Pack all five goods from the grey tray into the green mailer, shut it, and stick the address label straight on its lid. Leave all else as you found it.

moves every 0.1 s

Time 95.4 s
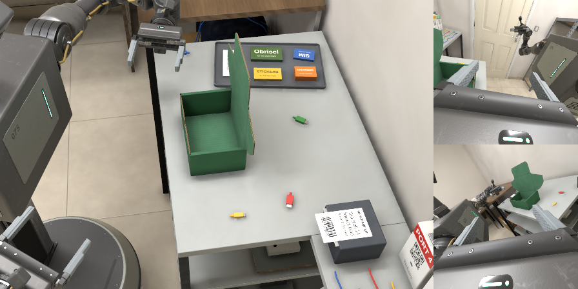C551 R425714374541507591587527459110e369769305 L458730498489507401401495511110e414747606

hold
R500498500 L500498500
R500492500e500492500 L500492500e500492500
R500483500e500483500 L500483500e500483500
R500474500e500475499 L500474500e500475500
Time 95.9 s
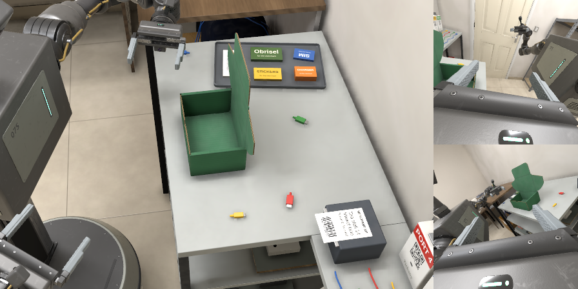C551 R426711374541507591587527459110e369766305 L458727497489507401401495511110e414744606

R499471500e501472498 L499471500e501473500
R499472500e501473498 L500472500e501474500
R500475500e500476499 L500475500e500476500
R500477500e500477500 L500477500e500477500
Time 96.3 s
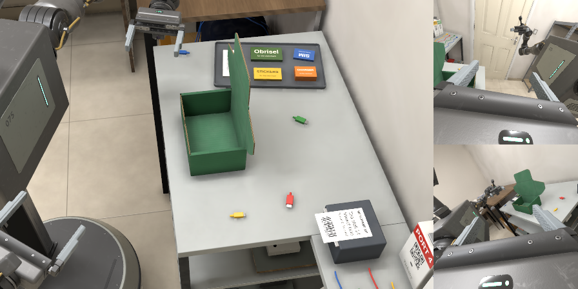C551 R425701374541507591587527459110e369755304 L458716498489507401401495511110e415734606

R500478500e500478500 L500478500e500478500
R500479500e500479501 L500479500e500479500
R500479500e500479501 L500479500e500479500
R500483500e499482503 L500483500e498480499
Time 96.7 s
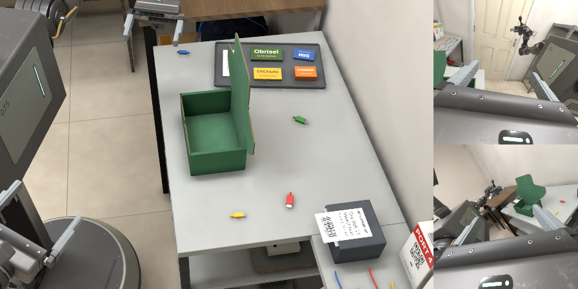C551 R425693374541507591587527459110e369747304 L458708498489507401401495511110e415726606

R500490500e498489503 L500490500e498487500
hold
L500500500
hold
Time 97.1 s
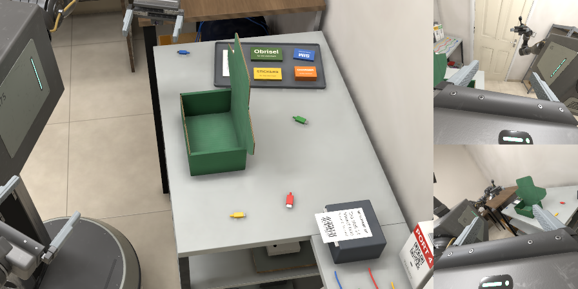C551 R425690374541507591587527459110e368745305 L458706498489507401401495511110e414723606

hold
hold
B500500503
B500500513
